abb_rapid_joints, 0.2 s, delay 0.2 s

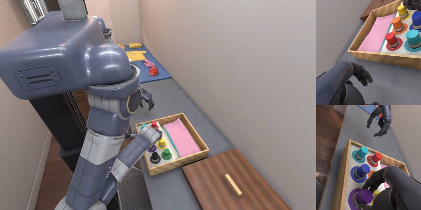R joints -45 -40 8 121 25 -48 -33, 210 -63 95, 0 0 -100, 48 88 0, 24, tips 15 26 124, 24 66 126, 6 64 125, -10 43 56, -22 42 51. L joints -64 -60 42 114 61 -34 -35, 280 237 98, 0 0 -100, -73 68 0, 42, tips 15 -18 124, 23 -75 125, 6 -75 125, -10 -40 66, -21 -39 59. Torso joints 722. Base. Camera 64 -524 750, 29 72 -63, 93 -38 -1
T_ROB_R: MoveAbsJ [-44.6,-40.0,8.5,121.3,24.5,-48.4,-32.6], vmax, fine, tool0;
T_ROB_R: g_MoveTo 24.4;
T_ROB_R: Set_thumb [15.1,26.0,124.5];
T_ROB_R: Set_index [24.3,66.3,125.5];
T_ROB_R: Set_middle [6.4,64.5,125.3];
T_ROB_R: Set_ring [-9.9,43.4,55.7];
T_ROB_R: Set_little [-21.7,41.5,51.0];
T_ROB_L: MoveAbsJ [-64.0,-60.3,42.0,114.2,61.0,-34.0,-35.0], vmax, fine, tool0;
T_ROB_L: g_MoveTo 41.7;
T_ROB_L: Set_thumb [15.2,-18.4,124.0];
T_ROB_L: Set_index [23.5,-75.0,125.3];
T_ROB_L: Set_middle [6.4,-75.2,125.0];
T_ROB_L: Set_ring [-9.8,-40.3,65.9];
T_ROB_L: Set_little [-21.5,-39.0,59.5];
Set_torso [722.2];
Set_base [0.0,0.0,0.0];

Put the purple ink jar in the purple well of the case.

T_ROB_R: MoveAbsJ [-44.6,-40.1,8.5,121.1,24.6,-48.4,-32.7], vmax, fine, tool0;
T_ROB_R: g_MoveTo 41.6;
T_ROB_R: Set_thumb [15.1,18.7,124.4];
T_ROB_R: Set_index [24.2,75.7,125.5];
T_ROB_R: Set_middle [6.4,74.7,125.2];
T_ROB_R: Set_ring [-9.9,39.4,59.7];
T_ROB_R: Set_little [-20.7,38.5,54.0];
T_ROB_L: g_MoveTo 41.4;
T_ROB_L: Set_thumb [15.3,-18.3,124.0];
T_ROB_L: Set_middle [6.3,-74.8,124.9];
T_ROB_L: Set_ring [-9.9,-40.0,66.3];
T_ROB_L: Set_little [-21.3,-39.0,59.6];
